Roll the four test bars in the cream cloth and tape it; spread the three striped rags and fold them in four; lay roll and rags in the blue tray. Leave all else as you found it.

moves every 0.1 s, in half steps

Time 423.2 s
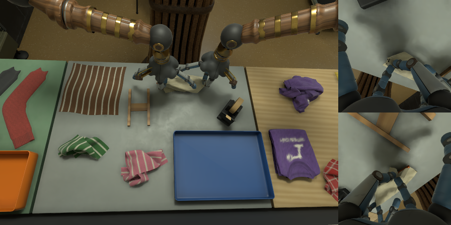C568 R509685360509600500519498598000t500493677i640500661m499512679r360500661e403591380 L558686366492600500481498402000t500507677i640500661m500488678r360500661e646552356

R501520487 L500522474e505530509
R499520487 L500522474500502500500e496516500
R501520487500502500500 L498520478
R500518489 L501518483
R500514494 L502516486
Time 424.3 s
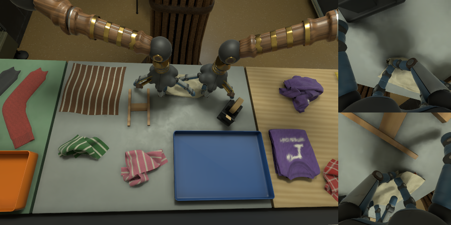C568 R509693356509600500520498598000t500493677i640500661m499512679r360500661e405594381 L558694358492600500480498402000t500507677i640500661m499488678r360500661e647561358

hold
hold
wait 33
Lt500508500m501494501
hold
Lt500509500m500494500
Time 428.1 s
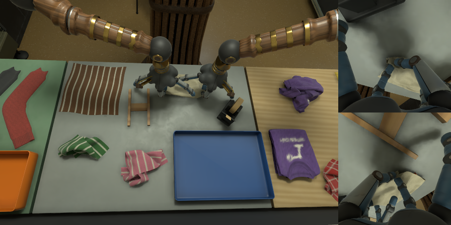C568 R509693356509600500520498598000t500493677i640500661m499512679r360500661e405594381 L558694358492600500480498402010t500513676i640500661m500484679r360500661e647561358

Lt500511501m500494500
Lt500513502m500494500
L499500502m500494500
Lm500493501
Lt500501501
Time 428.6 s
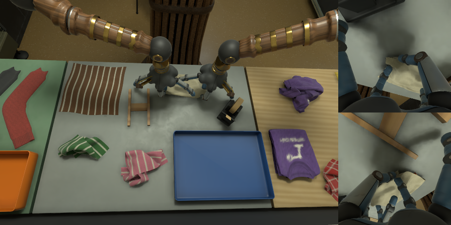C568 R509693356509600500520498598000t500493677i640500661m499512679r360500661e405594381 L558694358492600500480498402032t500527678i640500661m500475679r360500661e646561358

hold
Lm500498500
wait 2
Rt500492500m501506501
hold
Rt500492500m501506501
